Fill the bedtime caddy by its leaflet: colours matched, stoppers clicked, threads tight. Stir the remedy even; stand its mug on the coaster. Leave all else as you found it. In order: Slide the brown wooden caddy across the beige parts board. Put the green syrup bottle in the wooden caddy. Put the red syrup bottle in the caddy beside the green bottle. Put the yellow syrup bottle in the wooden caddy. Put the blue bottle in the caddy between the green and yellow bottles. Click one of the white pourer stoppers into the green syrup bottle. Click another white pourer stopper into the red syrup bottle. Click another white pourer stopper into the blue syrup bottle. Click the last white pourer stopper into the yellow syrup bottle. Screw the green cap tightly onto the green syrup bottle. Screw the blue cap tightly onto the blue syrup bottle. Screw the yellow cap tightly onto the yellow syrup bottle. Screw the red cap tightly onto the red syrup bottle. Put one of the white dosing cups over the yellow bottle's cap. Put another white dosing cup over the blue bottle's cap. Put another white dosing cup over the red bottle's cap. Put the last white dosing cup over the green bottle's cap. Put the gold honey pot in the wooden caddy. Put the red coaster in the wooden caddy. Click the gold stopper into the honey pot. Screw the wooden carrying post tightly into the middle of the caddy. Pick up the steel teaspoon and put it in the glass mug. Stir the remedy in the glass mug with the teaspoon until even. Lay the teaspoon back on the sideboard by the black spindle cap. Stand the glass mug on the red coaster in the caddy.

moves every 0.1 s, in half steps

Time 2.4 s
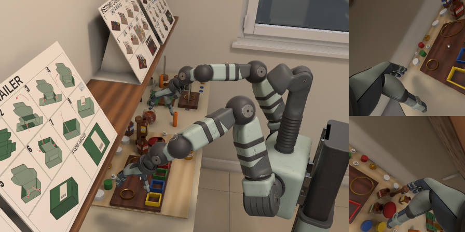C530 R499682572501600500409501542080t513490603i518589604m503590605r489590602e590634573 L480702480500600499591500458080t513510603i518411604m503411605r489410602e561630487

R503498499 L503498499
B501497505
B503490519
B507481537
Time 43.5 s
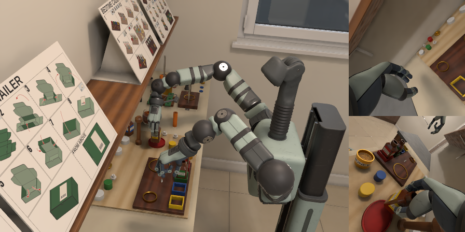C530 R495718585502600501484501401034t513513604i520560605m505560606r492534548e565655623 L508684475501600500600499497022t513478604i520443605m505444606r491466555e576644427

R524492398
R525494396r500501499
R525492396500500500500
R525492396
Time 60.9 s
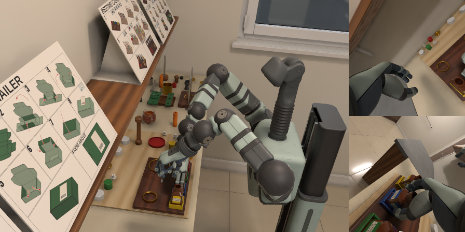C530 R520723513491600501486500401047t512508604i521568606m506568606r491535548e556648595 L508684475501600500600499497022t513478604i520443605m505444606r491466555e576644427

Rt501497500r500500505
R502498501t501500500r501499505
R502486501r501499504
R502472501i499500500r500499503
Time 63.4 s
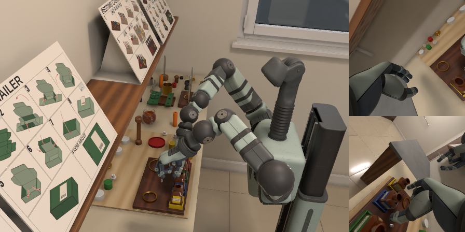C530 R520710516492600501480500402046t513501604i513583605m505536562r491534555e562642598 L508684475501600500600499497022t513478604i520443605m505444606r491466555e576644427

R501482561498526499500t500511500i500489500
R500484574498532499500t500511500i500489500e532496556
R499492579498534499500t500507500i500490500e532502556
R498498581498536499500t500505500i500490500e535502554
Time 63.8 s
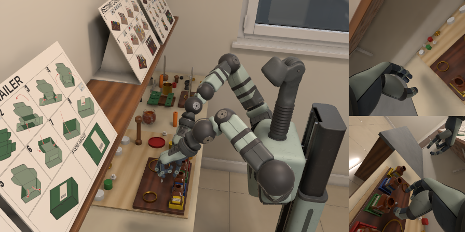C530 R520708532493600502457499410028t513512604i513569605m505536562r491534555e569641609 L508684475501600500600499497022t513478604i520443605m505444606r491466555e576644427

R499502583498538499500i500495500e536502552
R500506582499536497500t500502500i500495500e534506548
R498512581499536497500t500503500
R498516581498536499500t500504500i500495500
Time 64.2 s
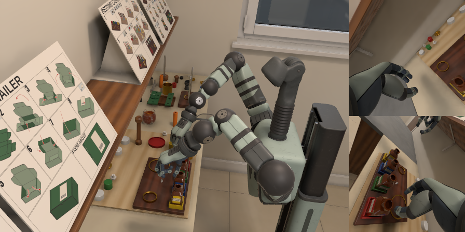C530 R519710549495600502434498425022t513515604i513563605m505536562r491534555e577643620 L508684475501600500600499497022t513478604i520443605m505444606r491466555e576644427

R498518581498538499500t500500501i500499500
R498520581498538499500t500501500i500498500
R498522581500536500500i500501500
R499524579499536497500
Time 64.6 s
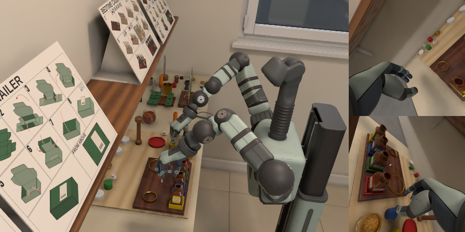C530 R519715567496600502416498446020t513516604i513562605m505536562r491534555e584646629 L509684475501600500600499497022t513478604i520443605m505444606r491466555e576644427

R499526579499536497500
R498526581498536499500
R499524579498536499500e519526530
R499524579499538497500e516526528
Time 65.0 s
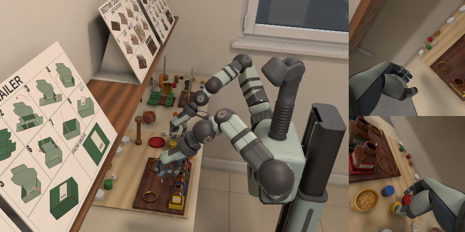C530 R518720584498600501404499472020t513517604i513563605m505536562r491534555e589651636 L509684475501600500600499497022t513478604i520443605m505444606r491466555e576644427

R499524579499538497500
R499524579500536500500
R498524578500536500500
R499522572498532499500
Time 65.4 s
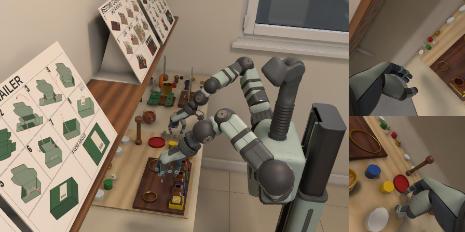C530 R518726601500600501400500499020t513517604i513563605m505536562r491534555e593656641 L509684475501600500600499497022t513478604i520443605m505444606r491466555e576644427

R499518560498528499500
R502512543501522498500
R501506526501514498500
R500502512
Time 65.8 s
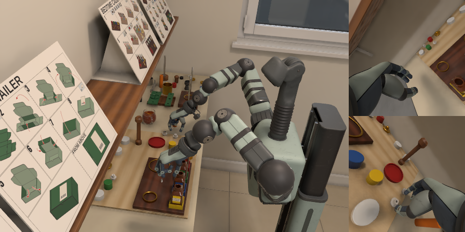C530 R517728610501600500401501513020t513517604i513563605m505536562r491534555e595658643 L508684475501600500600499497022t513478604i520443605m505444606r491466555e576644427

hold
R503500499
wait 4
R501498498
hold
hold
R501506498
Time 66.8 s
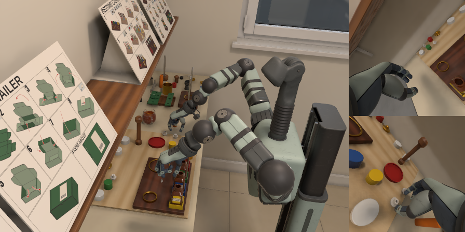C530 R517728610501600500401501512020t513517604i513563605m505536562r491534555e594658643 L508684475501600500600499497022t513478604i520443605m505444606r491466555e576644427

R501514498t500501500i500499500
R501522498t500505500i500495500
R501528498
R503522499i500495500
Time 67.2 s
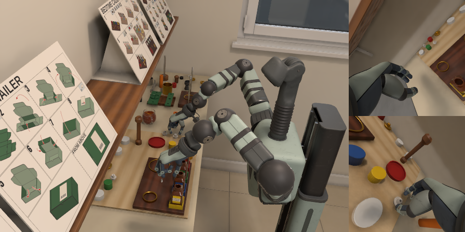C530 R517733609501600500401501512015t513520604i513560605m505536562r491534555e593660643 L508684475501600500600499497022t513478604i520443605m505444606r491466555e576644427

R503514499t500504500i500495500
Ri500495500
Rt500504500i500495500
Rt500504500i500495500
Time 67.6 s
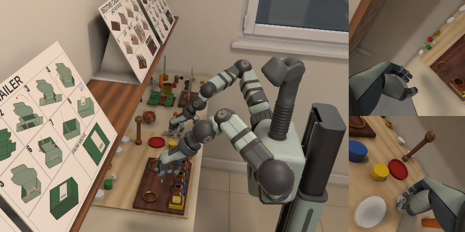C530 R517735609501600500401501512008t513524604i513554605m505536562r491534555e592660644 L509684475501600500600499497022t513478604i520443605m505444606r491466555e576644427

Ri500495500
Rt499504500i500494500
Rt499504500i500494500
Rt500501500i501493500
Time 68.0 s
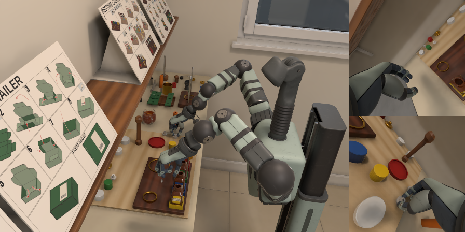C530 R517735609501600500401501512003t512527605i513549606m505536562r491534555e592660644 L509684475501600500600499497022t513478604i520443605m505444606r491466555e576644427

Rt501504499i501495498
Rt501509497i502491496m500501498r500500498
Rt501515495i502488494m501500497
Rr500500497
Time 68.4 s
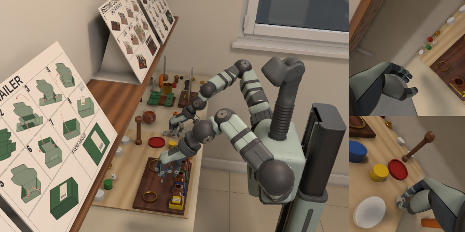C530 R517735609501600500401501512003t513527605i514548606m505537560r491534554e592660644 L508684475501600500600499497022t513478604i520443605m505444606r491466555e576644427

Ri502486495m500500497
R500496496r500500498
R502486489t501512497i502487496m500500497r500500498
R503474476t500507498i501491497r500500498
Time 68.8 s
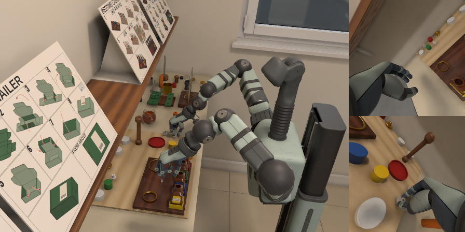C530 R517734608501600500401501512002t513527604i513549606m505537557r491534551e592659643 L508684476501600500600499497022t513478604i520443605m505444606r491466555e576644427

R504468463m500500497r500500498
R504462446r500501498
R503454429t501508498m500501498
R504450416e471446443
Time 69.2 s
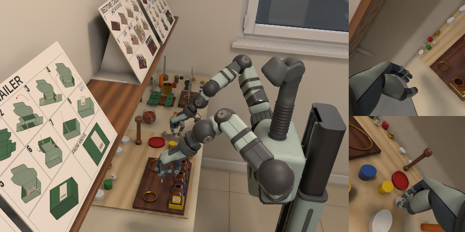C530 R518726597501600500401501512003t513527605i513548606m505537554r491535549e588650635 L509684476501600500600499497022t513478604i520443605m505444606r491466555e576644427

R504450407t501509497r500501499
R504452407t501510497i502490497
R504450407t501511497i502489496m500500499r500501499
R505452405t500512496i502487495
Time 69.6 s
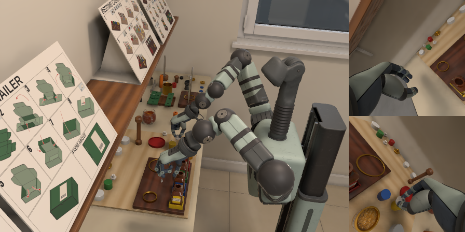C530 R518715577501600501401501513003t513527604i514548606m506538554r491536548e583638619 L508684475501600500600499497022t513478604i520443605m505444606r491466555e576644427

R505454405497500501500t501513496i502487495r500500499
R506462404t502514495
R508470400
R511480399e482484417
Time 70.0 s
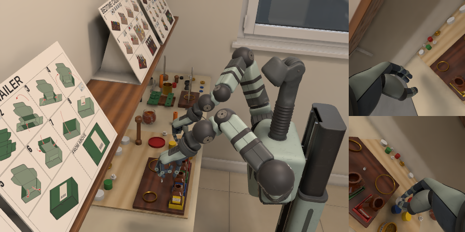C530 R519707556501600500401501513002t512527604i514547606m506538553r491536547e581631601 L508684475501600500600499497022t513478604i520443605m505444606r491466555e576644427

R513494401e478490417
R512504409e480496420
R511508423
R510508445
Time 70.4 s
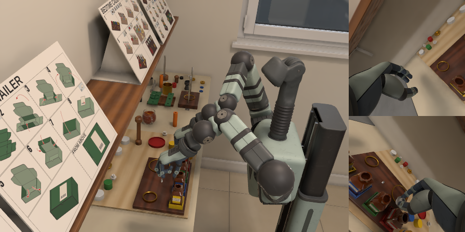C530 R521707536501600500401501513002t512527604i514547606m506538553r491536547e578629585 L508684475501600500600499497022t513478604i520443605m505444606r491466555e576644427

R509506466
R506504483
hold
Rt504514496
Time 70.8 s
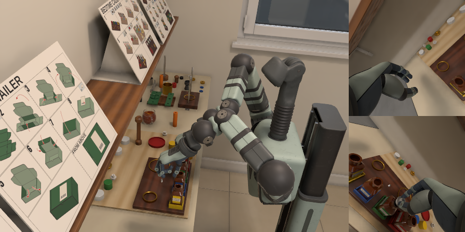C530 R522708531501600500401501513002t512527604i514547606m506538553r491536547e577630580 L508684475501600500600499497022t513478604i520443605m505444606r491466555e576644427

hold
hold
hold
hold
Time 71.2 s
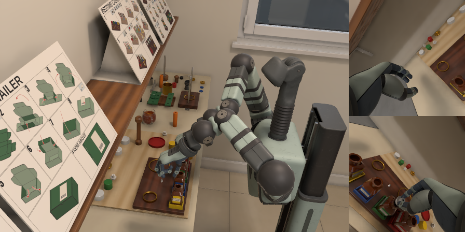C530 R522708531501600500401501513002t513527605i514547606m506538553r491536547e577630580 L508684475501600500600499497022t513478604i520443605m505444606r491466555e576644427

hold
hold
hold
R502498504
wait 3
